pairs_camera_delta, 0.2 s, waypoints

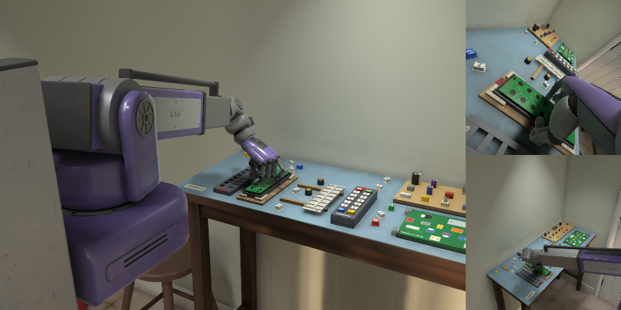R 99 76 1378, 4 94 35, 84 15 -51, 18, tips 17 21 105, 16 77 105, 7 33 70, -7 28 64, -16 31 56. Base. Camera 559, -3 -94 -34

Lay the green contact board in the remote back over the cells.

position x=+0 y=+0 z=+0 rotation rx=+0.1 ry=+0.0 rz=-0.1 grip=+1 thumb thumb_x=+0 thumb_y=-1 thumb_z=+0 index index_x=+0 index_y=+1 index_z=+0 middle middle_x=+0 middle_y=+0 middle_z=+0 ring ring_x=+0 ring_y=+0 ring_z=+1 little little_x=+1 little_y=+0 little_z=+0 | base forward=+0 left=+0 turn_left=+0.0
